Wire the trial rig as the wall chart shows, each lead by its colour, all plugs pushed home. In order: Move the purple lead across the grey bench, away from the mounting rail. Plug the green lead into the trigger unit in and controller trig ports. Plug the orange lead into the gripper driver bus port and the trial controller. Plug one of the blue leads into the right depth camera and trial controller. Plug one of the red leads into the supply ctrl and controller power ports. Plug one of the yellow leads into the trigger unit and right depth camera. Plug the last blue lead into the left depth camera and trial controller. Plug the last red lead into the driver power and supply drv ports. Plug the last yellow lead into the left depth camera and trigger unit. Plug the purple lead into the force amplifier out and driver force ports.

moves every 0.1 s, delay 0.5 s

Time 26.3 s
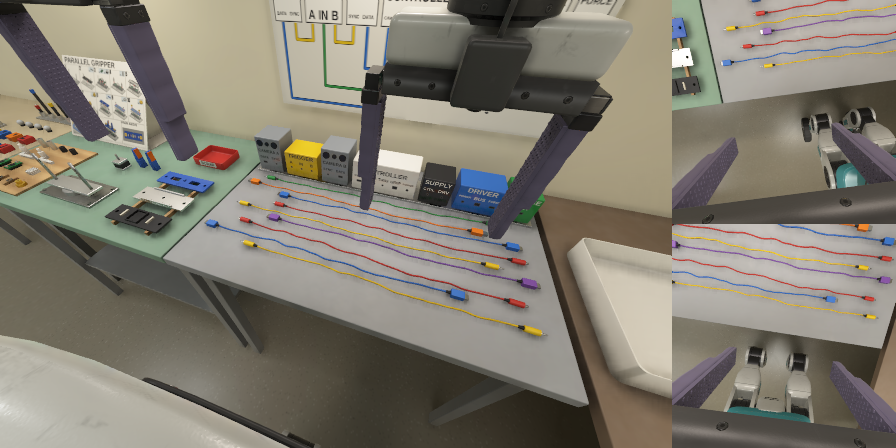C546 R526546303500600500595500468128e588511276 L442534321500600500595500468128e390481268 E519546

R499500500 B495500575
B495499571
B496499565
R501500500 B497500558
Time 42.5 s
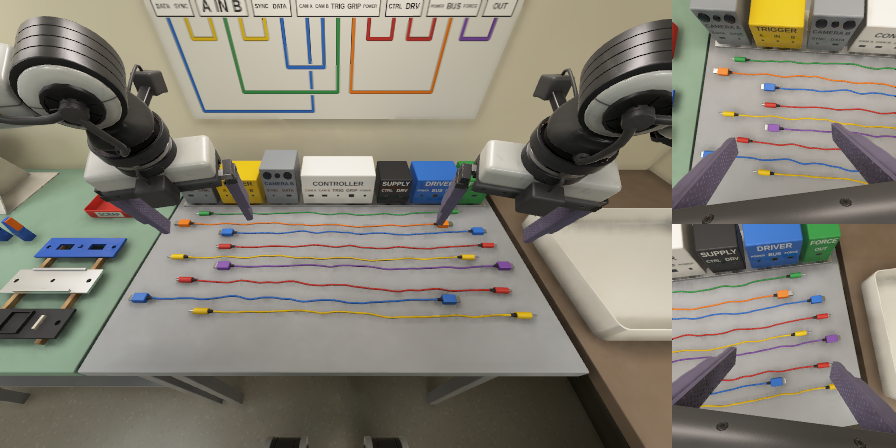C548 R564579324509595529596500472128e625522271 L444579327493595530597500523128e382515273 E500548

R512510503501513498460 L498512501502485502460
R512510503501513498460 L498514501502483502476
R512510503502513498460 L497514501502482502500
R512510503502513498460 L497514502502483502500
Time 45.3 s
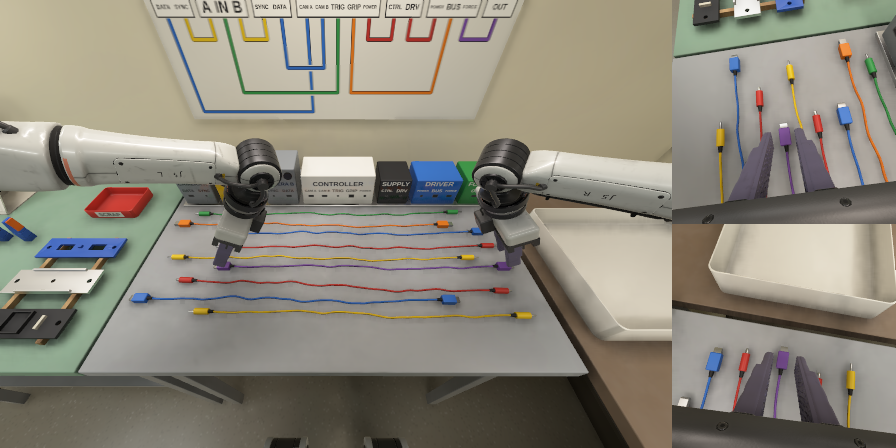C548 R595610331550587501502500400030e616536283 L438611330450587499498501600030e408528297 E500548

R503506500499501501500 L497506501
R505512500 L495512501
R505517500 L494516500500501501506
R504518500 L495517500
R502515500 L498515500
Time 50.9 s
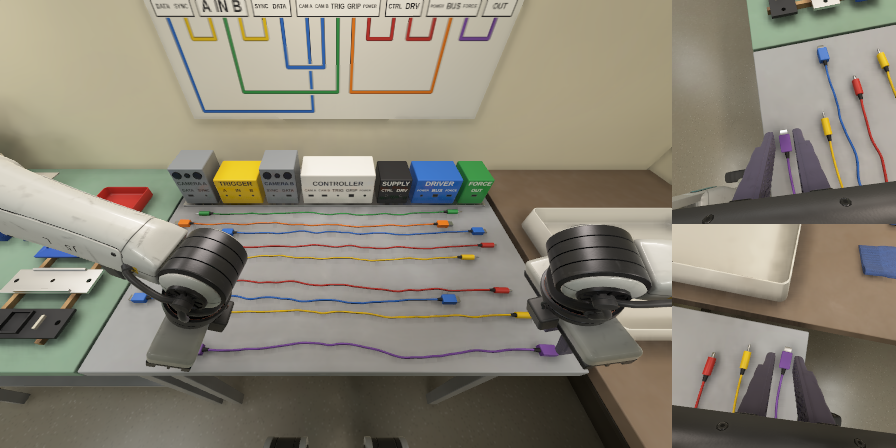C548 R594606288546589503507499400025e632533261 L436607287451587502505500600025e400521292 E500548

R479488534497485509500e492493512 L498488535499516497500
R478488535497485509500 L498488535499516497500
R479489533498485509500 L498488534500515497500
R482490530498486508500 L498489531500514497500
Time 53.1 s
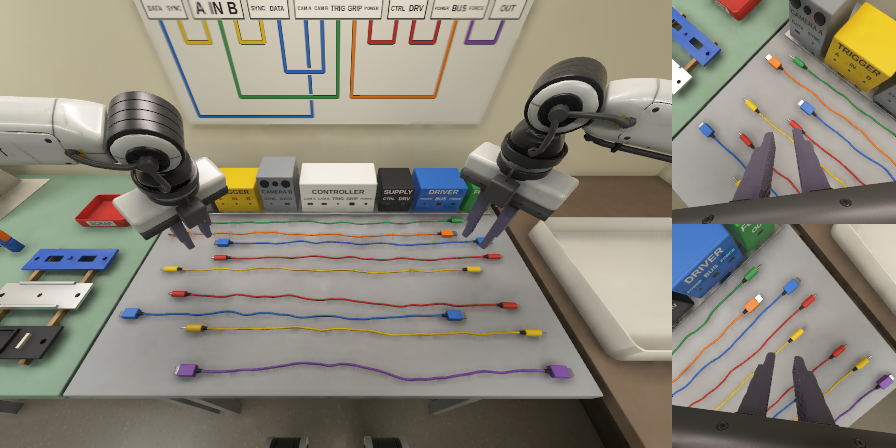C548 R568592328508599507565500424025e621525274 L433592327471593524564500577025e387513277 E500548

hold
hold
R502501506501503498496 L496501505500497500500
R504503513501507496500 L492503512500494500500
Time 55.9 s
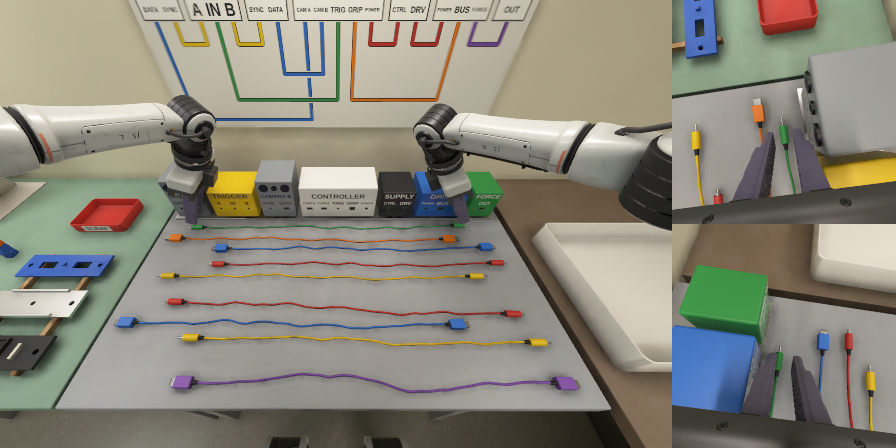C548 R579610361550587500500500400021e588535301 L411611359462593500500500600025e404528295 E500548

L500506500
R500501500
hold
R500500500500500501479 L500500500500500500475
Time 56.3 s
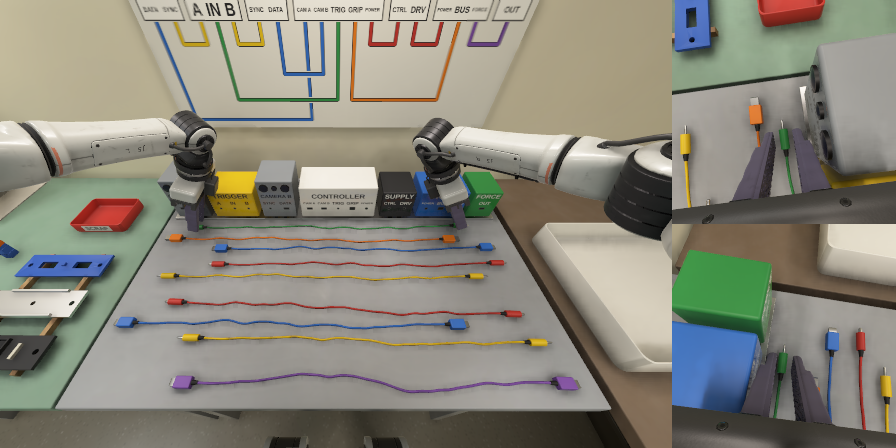C548 R581618362550586500501500400021e586539301 L409619359463593499498500600025e404532295 E500548

hold
R500500500500500500500
hold
hold
hold
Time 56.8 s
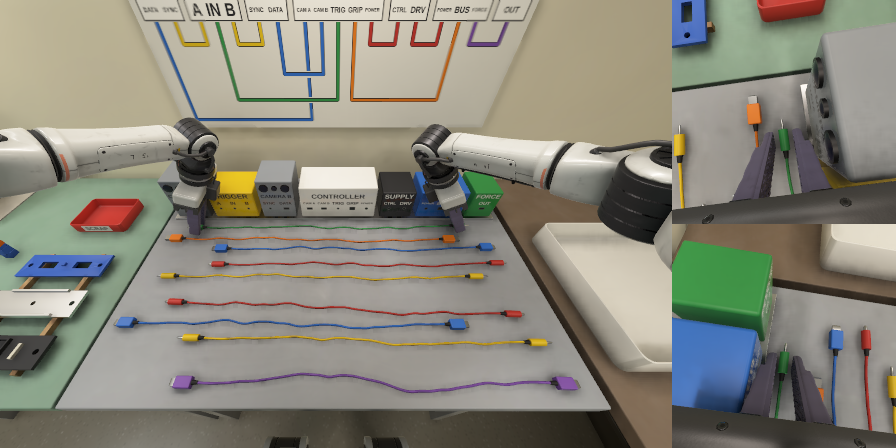C548 R581620362550587500501500400021e586540301 L409620359463593499498500600025e404533296 E500548

hold
hold
R499490494500499500500 L501490495500501500500
R498478488500498500500 L503478489500502500500
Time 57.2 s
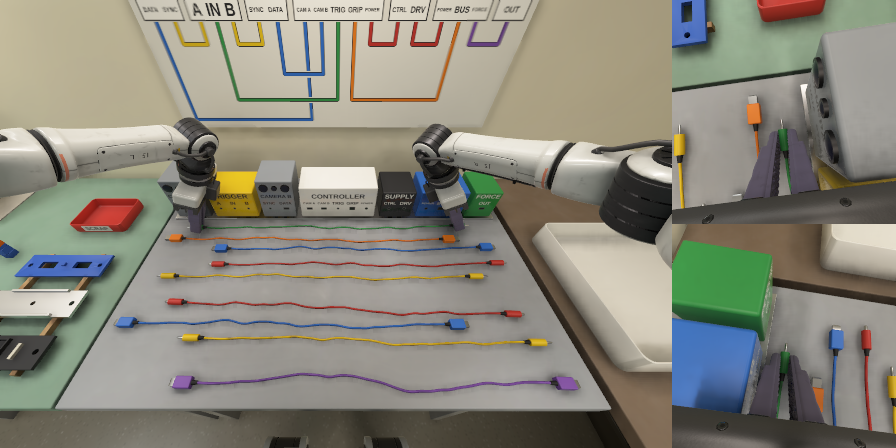C548 R581620362550587500501500400011e586540301 L409620359463593499498500600011e404533296 E500548

R496466481500496500500 L504465482500504500500e482474487
R495460474500496500500 L504459475500505500500
R495461466500496500500 L504460467499505500500
R495466459499495500500 L505465460499505500500
R495472454498495500500e523476483 L505471454499504500500
R494478451498496500500e519472483 L506477451499505500500
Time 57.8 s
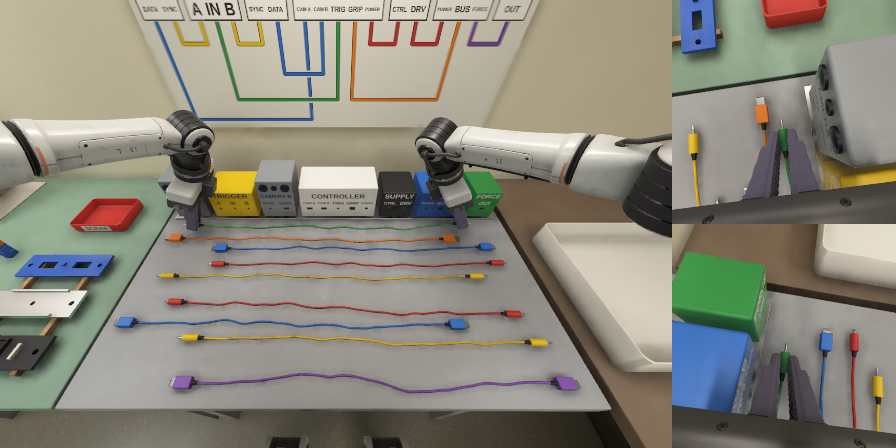C548 R580613358550587502504500400011e590537300 L410614356463593501501500600011e401530294 E500548

R491481450499496499500e511470486 L509482455498506500500
R486483454499495499500e502468490 L512485464498508500500
R477490473498490500500e491476499 L512492483499512500500
R468498493498485500500 L511499501499516500500
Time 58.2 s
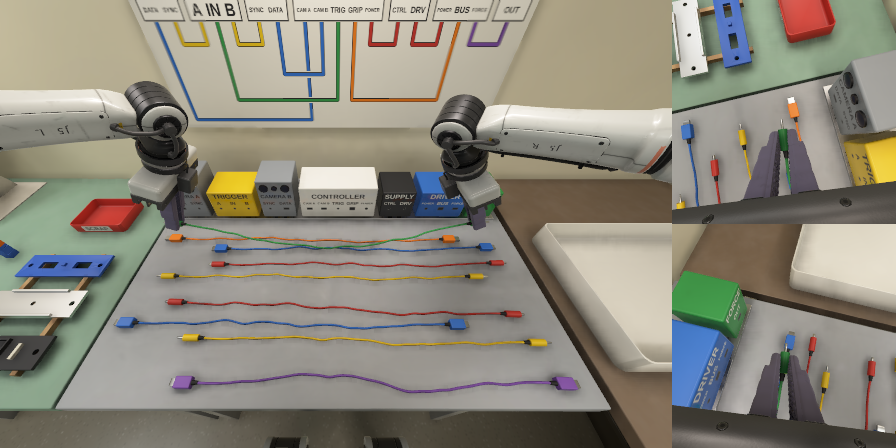C548 R578598343549587507512501401011e602527294 L413597341463593505510498600011e390519284 E500548

R465502506499482500500 L509503510499518500500
R465504512499481500500 L509504512500519500500
R466504514500481501500 L508504512500519500500
R466504514500481501500 L508504512500519500500
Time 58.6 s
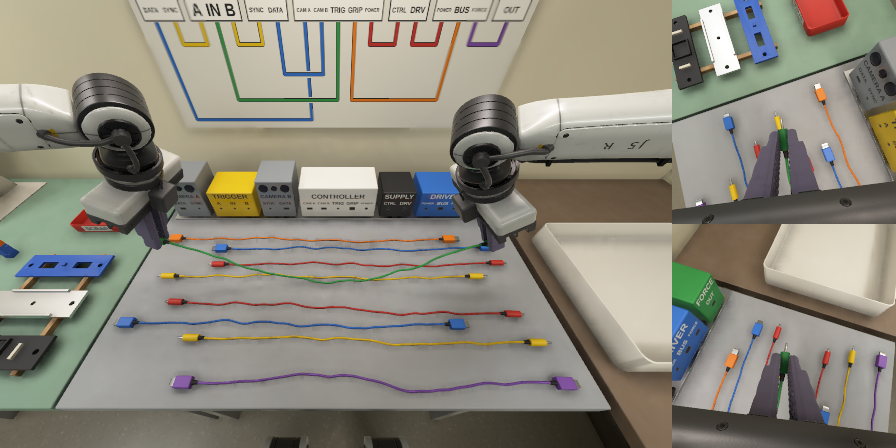C548 R573589323549586512521502402011e608514287 L417590324464593509521499598011e382515274 E500548

R466504514500481501500 L508504513501519500500
R466504514500481500500 L508503512501519500500e499498498
R467504513500481500500 L508503512500519500500e498500498
R467504513501481501500 L508503512500519500500e498502498
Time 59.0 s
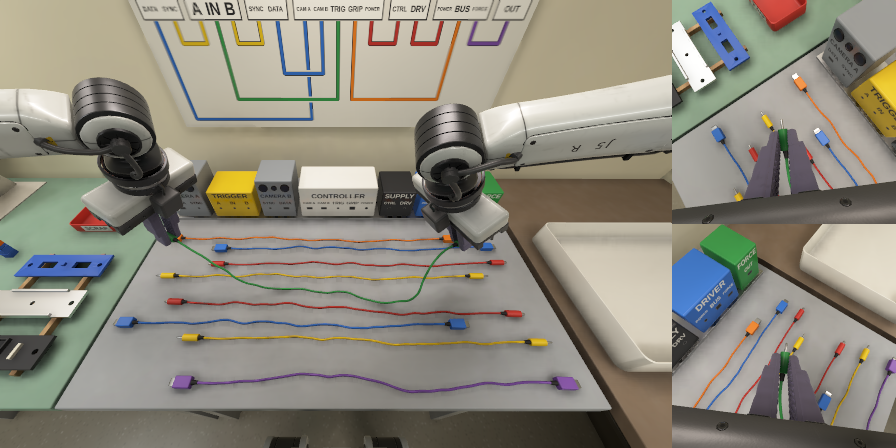C548 R558590325545586523547499412011e599511292 L421590328467593518547500588011e382515274 E500548

R466504514501480501500 L507504512500519499500
R466504514500481500500e487508507 L507503512500519499500
R467504513500481500500e488507506 L508503512500518500500
R467504513500481501500 L508503513501518500500
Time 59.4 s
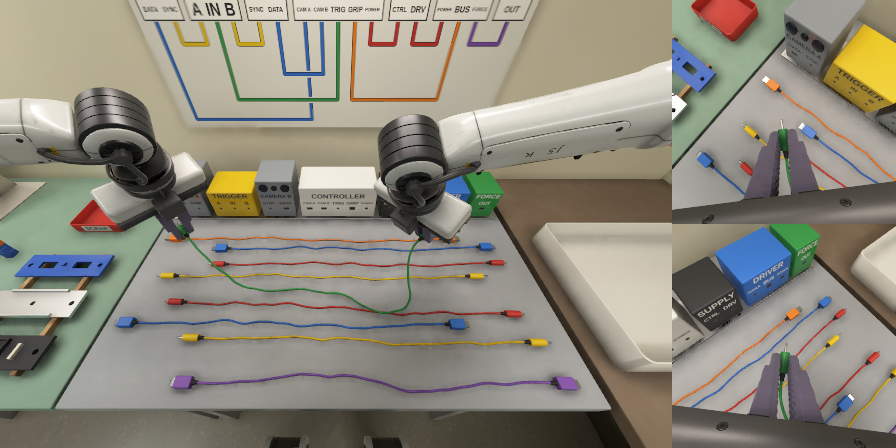C548 R541592332535587536573499431011e589512297 L425592334474593528573500568011e381516274 E500548

R467504514500481501500 L508504512501519500500
R466504514500481500500 L507504512500519500500
R466504514501481500500 L507505512500519500500
R468506514500481501500 L507508512500518500500
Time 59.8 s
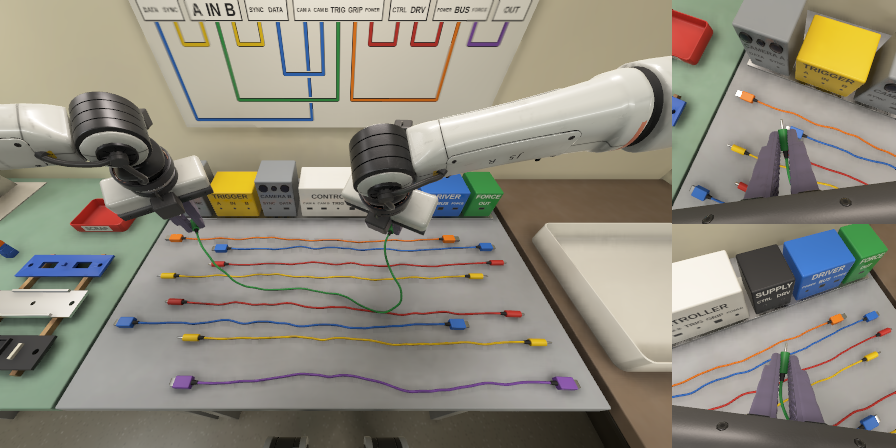C548 R528594337524587543588499452011e584514300 L428594338483593533588500547011e380517273 E500548

R472514515500485501500 L506515515501514500500
R477523518500489501500 L506522518501510500500
R487531519501494500500 L504529519500505500500
R496532520 L502531519
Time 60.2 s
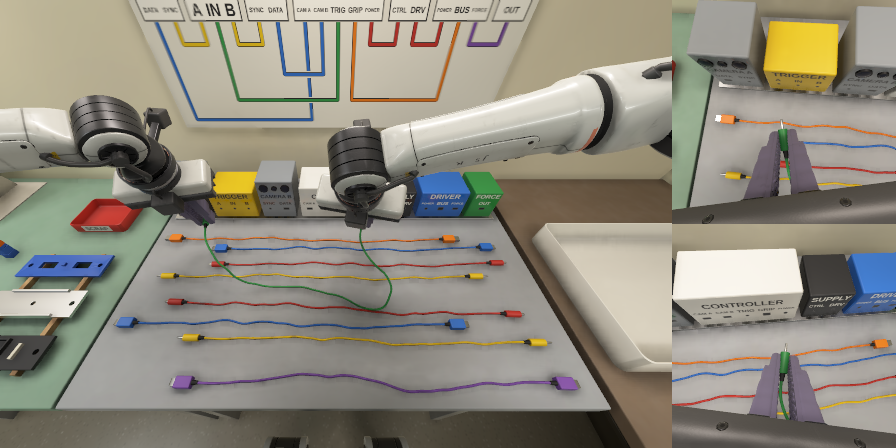C548 R511596344509587549599499483011e577516302 L432596344494593537599500516011e379519272 E500548

R500523520 L501522520
R501512519 L500511519e510502511
R501504512 L500503512
hold
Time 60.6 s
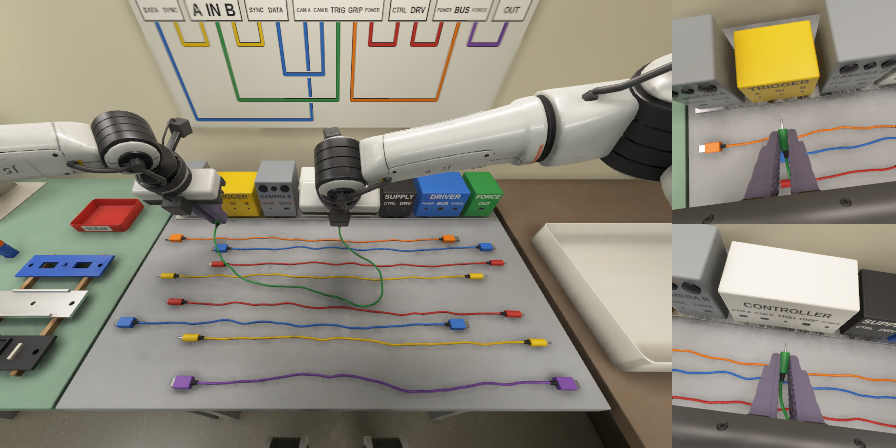C548 R502605352500587550600499501011e571523304 L434605352500593537600500501011e382523277 E500548

R500499500500500500500
hold
L500500500
hold
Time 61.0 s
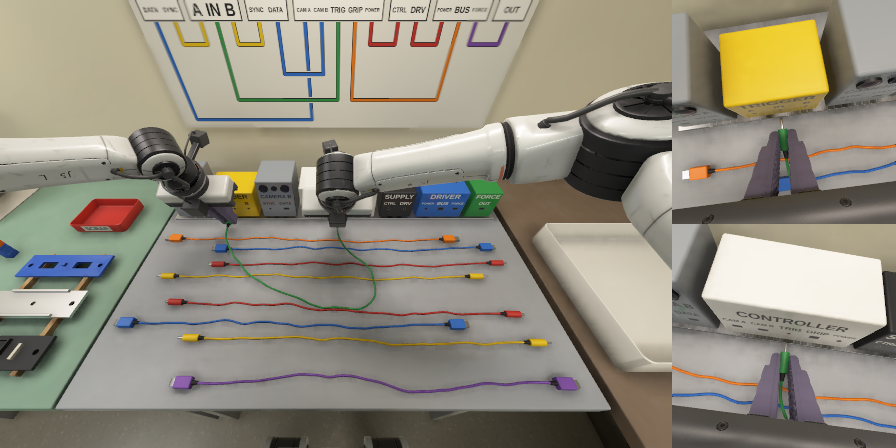C548 R501612359500587550600499501011e569528305 L434612359500593537600500501011e386526281 E500548

L500500501
L500501503
L500501504
L500500505
L500500505
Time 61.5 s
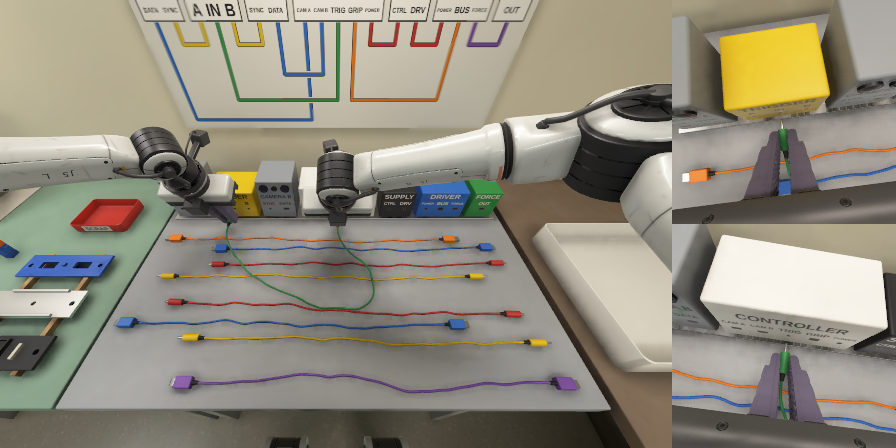C548 R501612359500587550600500501011e569528305 L434612359500593537600500501011e386526282 E500548

L500500505
L500500505
L500500505
L500499505
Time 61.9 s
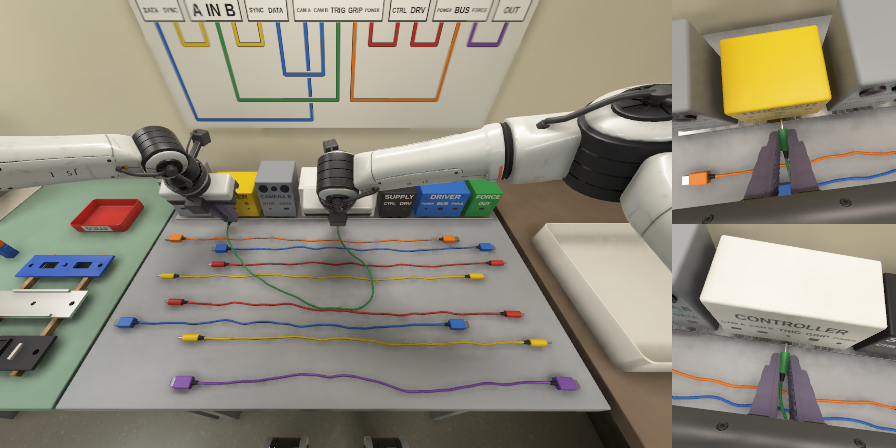C548 R501612359500587550600500501011e569528305 L434612361500593537600500501011e387526282 E500548

L500499506
L500499508
L500499507
R500501500 L500499508
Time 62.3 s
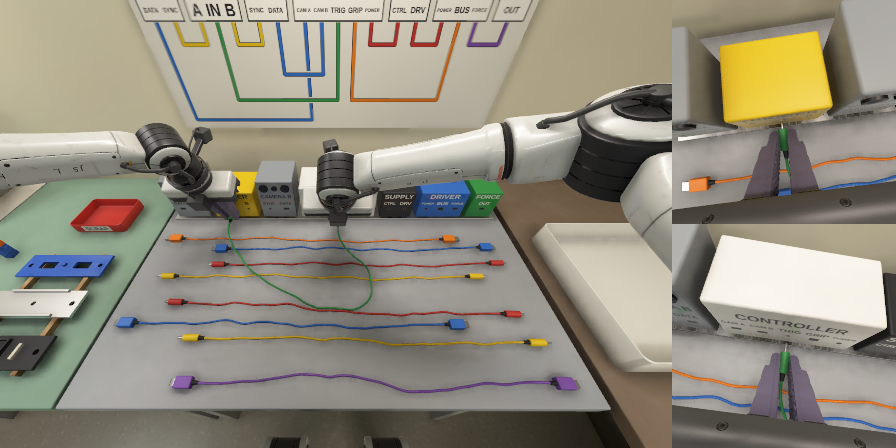C548 R501612359500587550600500501011e569528305 L434612363500593537600500501011e388526283 E500548

L500499510
L500499511
L500499511
L500499512
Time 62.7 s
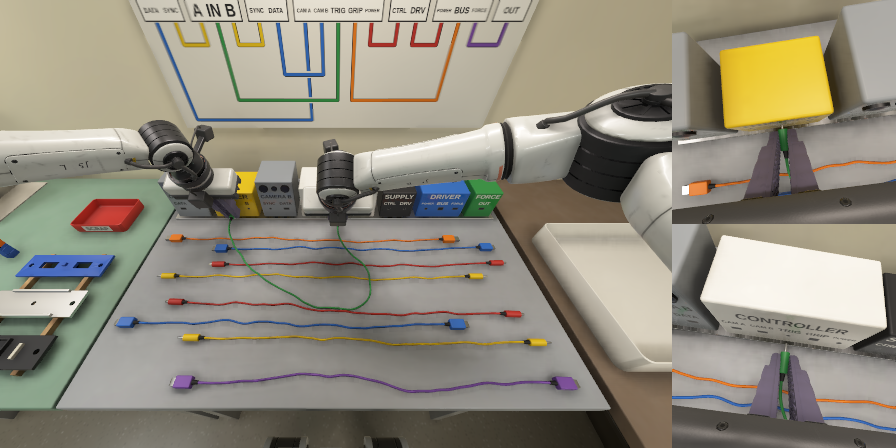C548 R501612359500587550600500501011e569528305 L434612364500593536600500501011e389526285 E500548

L500499514
L500501501501500500500
L500500502503500500500
hold
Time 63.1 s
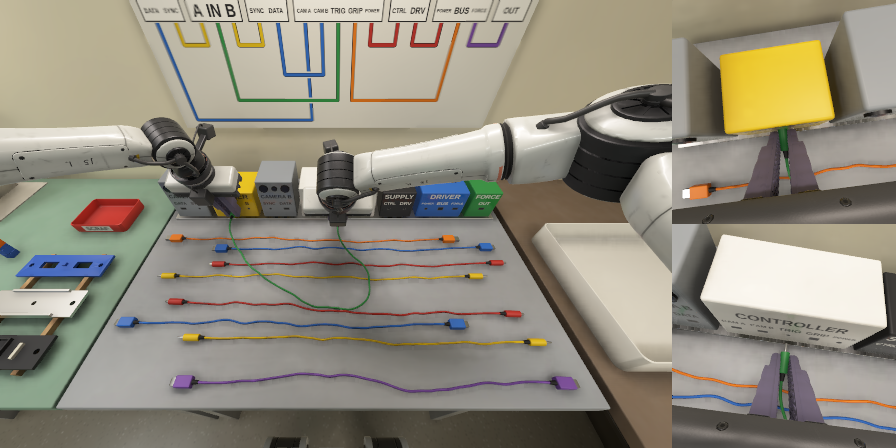C548 R501612359500587550600500501011e569528305 L434612366500593536600500501011e390527286 E500548

hold
hold
hold
L500499502502501499500
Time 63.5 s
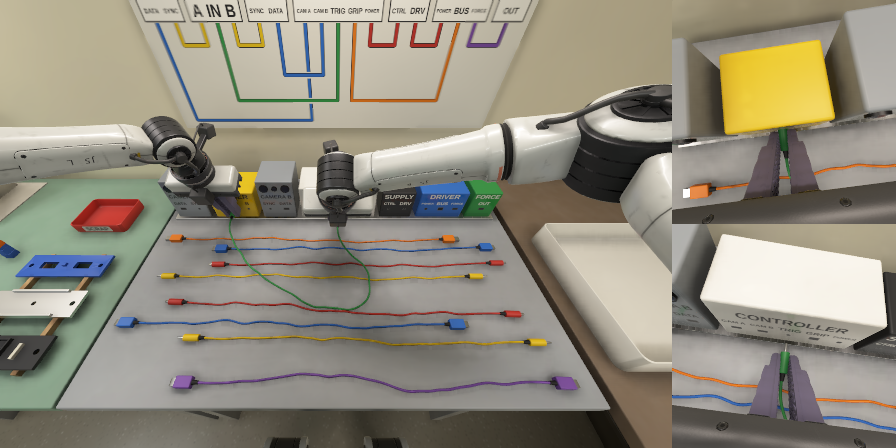C548 R501612359500587550600500501011e569528305 L434612365499593536600500501011e390526285 E500548

hold
L500499501
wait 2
R500500501
R501499502
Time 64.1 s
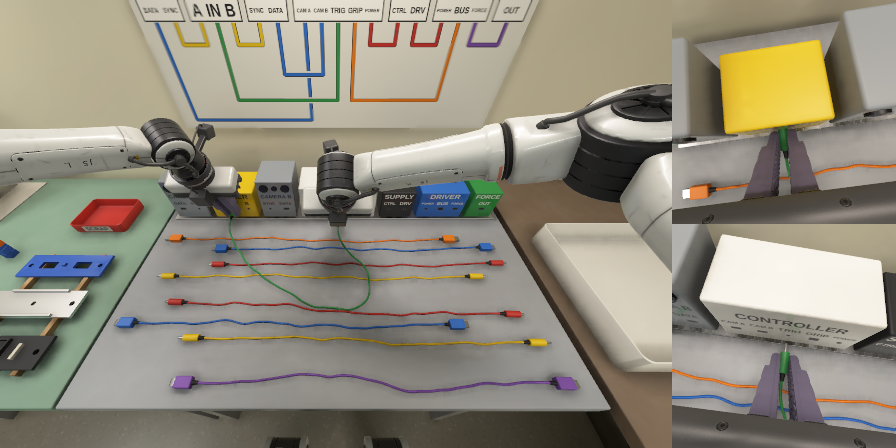C548 R501612359500587550600500501011e569528305 L434612365500593536600500500011e389527285 E500548

R501499503
R500499505
R500500505
R500500505
R500500505
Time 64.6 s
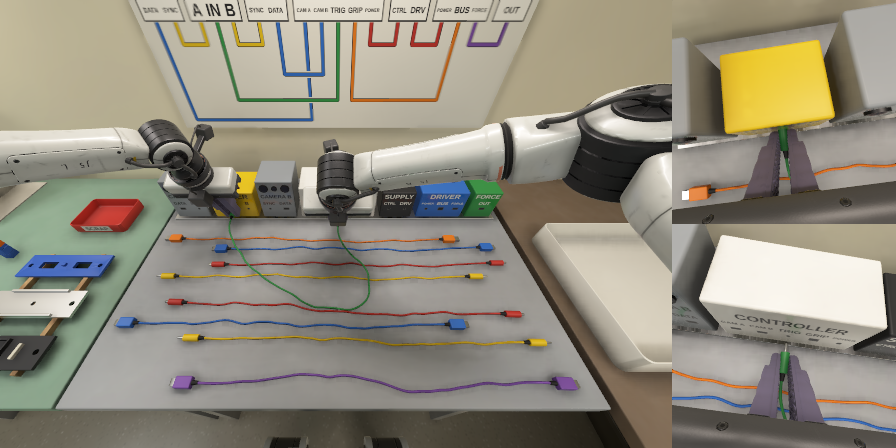C548 R502612360500587550600500501011e569528305 L434612365500593537600499500011e389527285 E500548

R499500505
R500500505
R500500505
R500500507
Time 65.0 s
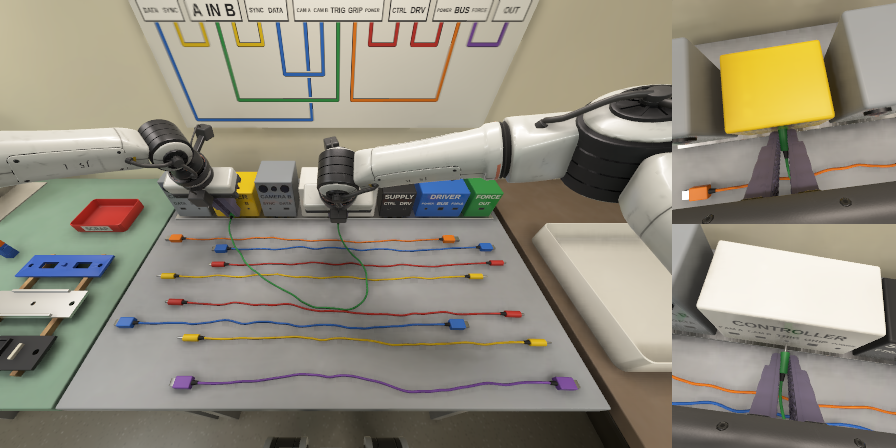C548 R502612362500587550600499501011e569528305 L434612365500593537600499500011e389527285 E500548

R500500507
R500500507
R500500509
R500500510
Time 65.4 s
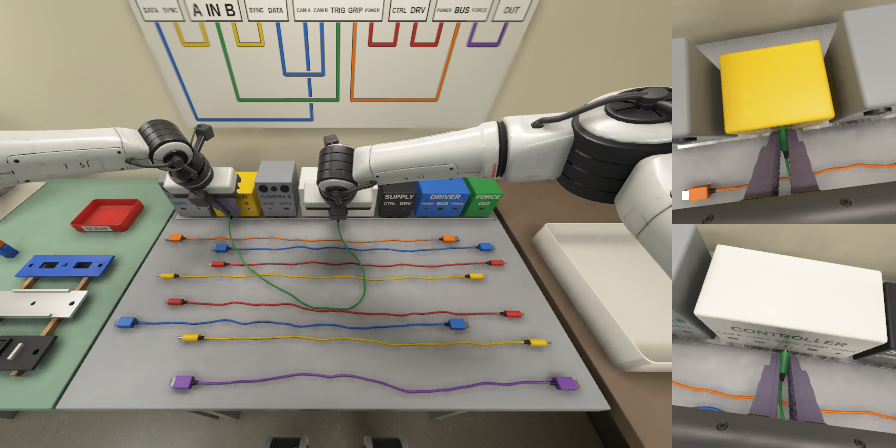C548 R502612363500587549600499501011e568529305 L434612365500593537600499500011e389527285 E500548

R500500511
R500500510
R500500512
R500501501500500500500 L500501501500500500500
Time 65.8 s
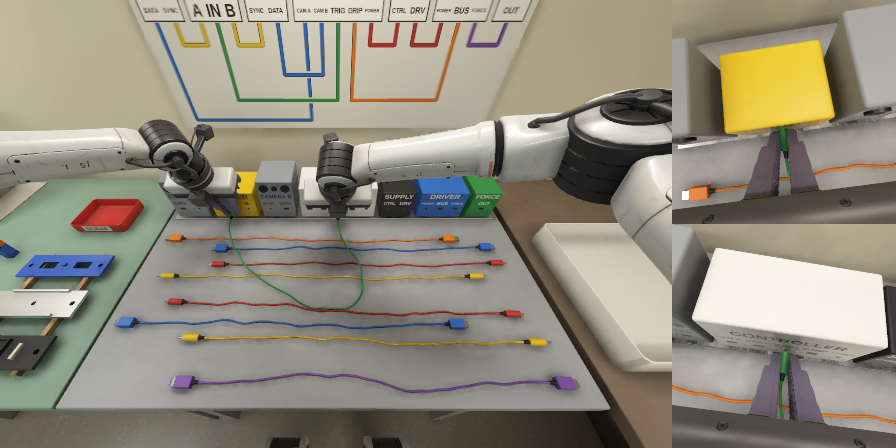C548 R502612365501587549600499500011e567529305 L434612366500593537600500500011e389527285 E500548

R500500501502500500500
hold
hold
hold
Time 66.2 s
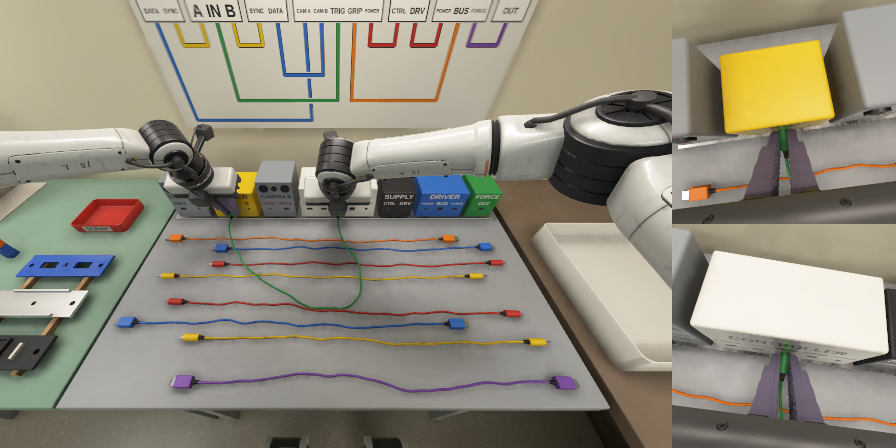C548 R502612366501588548600499500011e566530306 L434612366500593537600500500011e389527285 E500548

hold
R499500501502499501500
hold
hold
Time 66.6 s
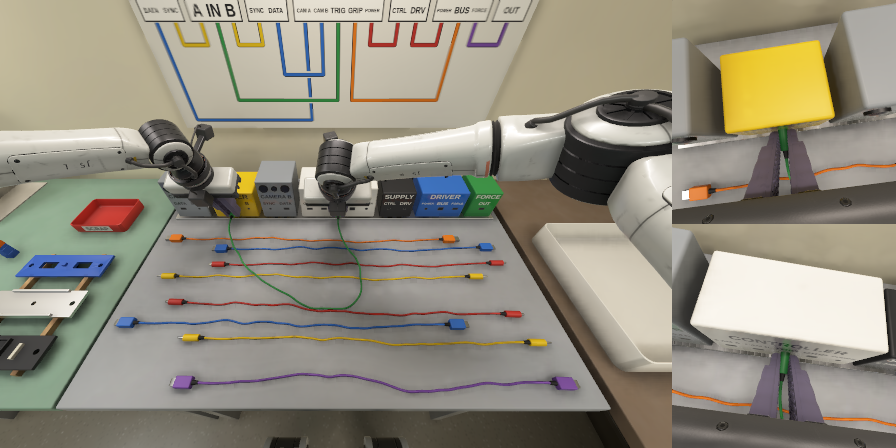C548 R502612366501587549600499500011e567529305 L434612366500593537600500500011e389527285 E500548

R499500500500500500500 L500500500
hold
hold
hold
hold
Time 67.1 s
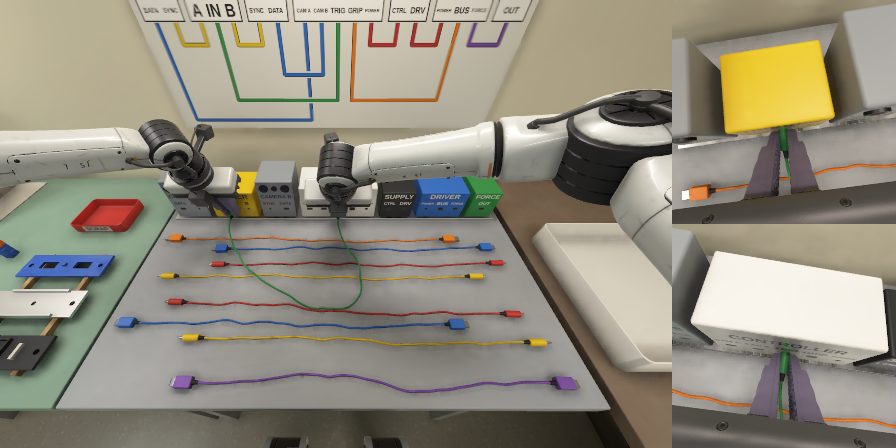C548 R502612366500587550600499501011e567529305 L434612366500593537600500500011e389527285 E500548

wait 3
R500500500500500500514 L500500500500500500515
R500500500500500500509 L500500500500500500509
hold
hold
R500500500
R500493499 L500493498
R500481496 L500483496
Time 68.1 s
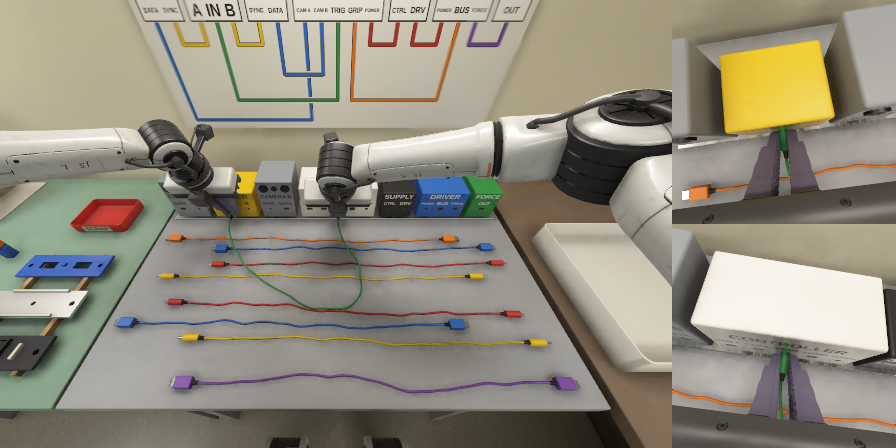C548 R502612366501587550600499500011e567529305 L434612365500593537600500500011e389527285 E500548

R506473492500502500500 L496475493500498500500
R514471490500506500510 L491473490500494500510
R520478492500511500500 L488478490500488501500
R526489493500516500500 L486488492501484502500
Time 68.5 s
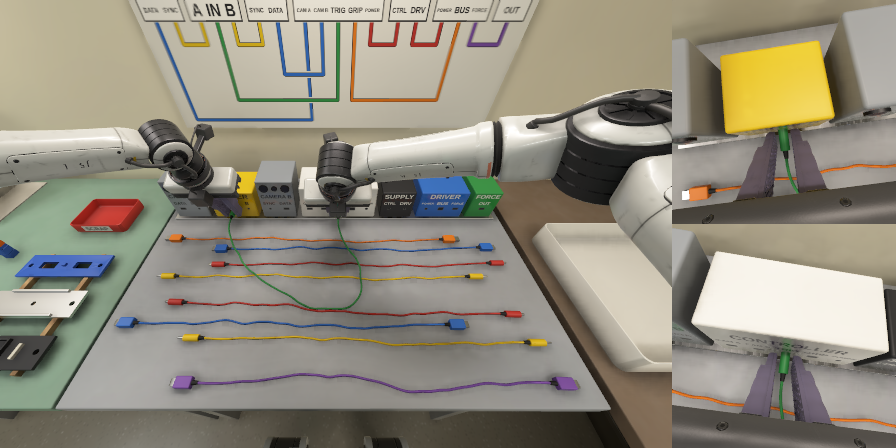C548 R502612365500587550600499500020e567529305 L434612365500593537600500500020e389526284 E500548

R529497494500519500500 L486496494501482502500
R529499495500519500500 L485498495501481501500
R529499495499519500500 L485498494501481501500
R529499495499519500500 L485499494501481502500
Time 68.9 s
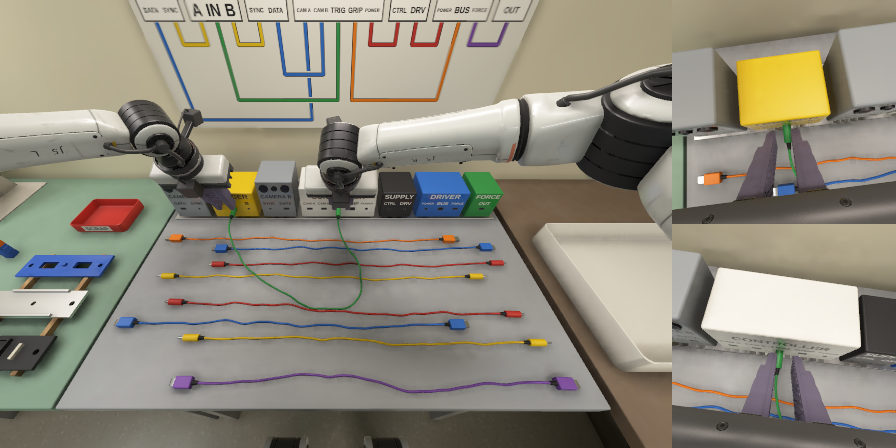C548 R504602363502586550600499496020e571523304 L432603363499593538600499504020e386523281 E500548

R529499495500519500500 L485499495501481502500
R529499494500519499500 L485500495501481501500e504495503
R529499494500519499500 L485501494501482501500
R529500495500519500500 L485501494501482502500
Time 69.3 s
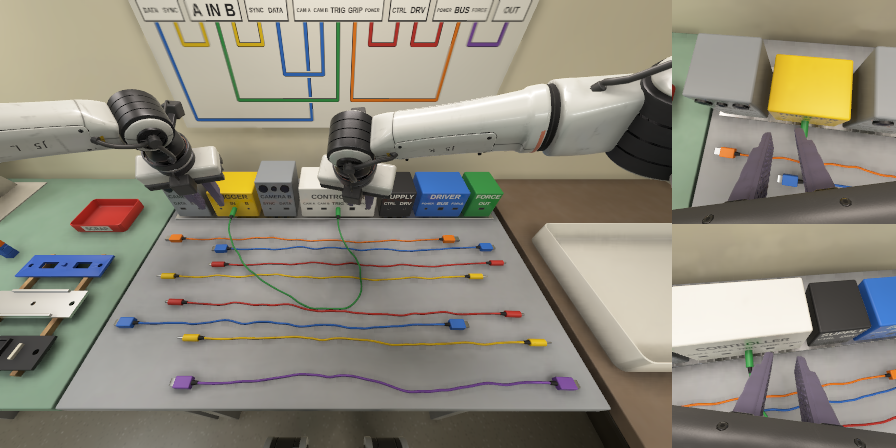C548 R516598360515586548596500470030e575520303 L426599360487592537595501530030e385521280 E500548

R529502495500519500500 L485504494501481502500
R528504495500519500500 L486505495501481502500
R528505495500518500500 L486506495501481501500
R528506495500518500500 L487508495502481501500
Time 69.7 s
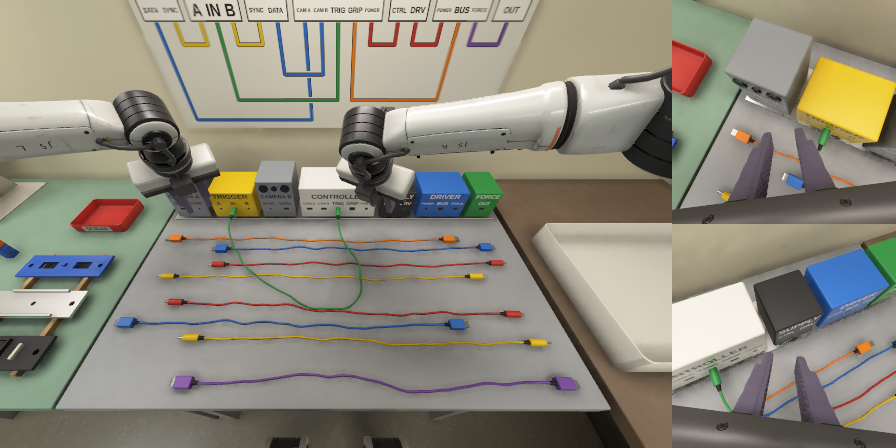C548 R529598358528587541583500444030e578520303 L419599357475591533582502557030e387520281 E500548

R528508495500519500500 L488509495502482502500
R528510495499519500500 L489510496501482502500
R527512495499519500500 L489511496501481501500
R526513495500519499500 L490512496501481501500
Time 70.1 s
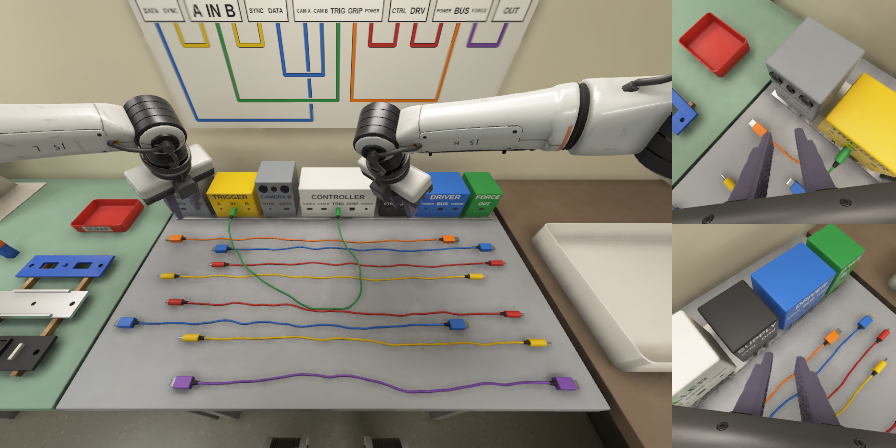C548 R542599355539587532563500423030e581521302 L413600354464589526563503578030e389520283 E500548

R524513495501518499500 L491512496501482501500
R523513496500517500500 L492511497501484502500
R519511497500514500500 L494508498501487501500
R512508497500509500500 L496506498501492501500
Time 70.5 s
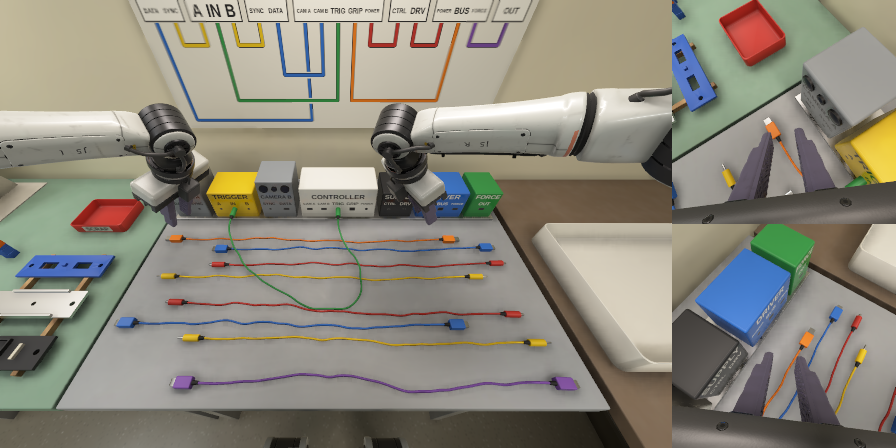C548 R554602353546587519539500408030e585524301 L407604352456588517538502593030e391522286 E500548

R506504498500505500500 L497503499501496501500
hold
hold
R500501501 L500501500500500499500
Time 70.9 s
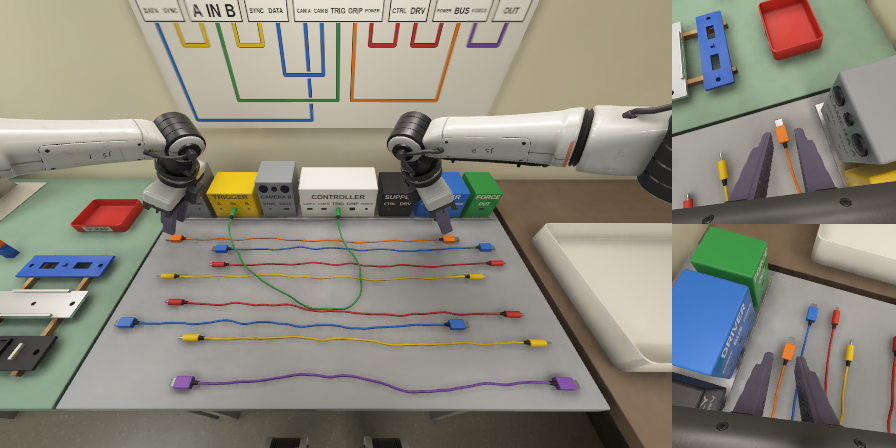C548 R565608351550587506511500401030e587528301 L403609351451587505511501599030e395526289 E500548

R503506501500501500500 L497506500500497499500
R505512500500503500500 L495512500499495500500
R505516500 L495516500499495500500
R504516500500502500500 L496518500500496500500
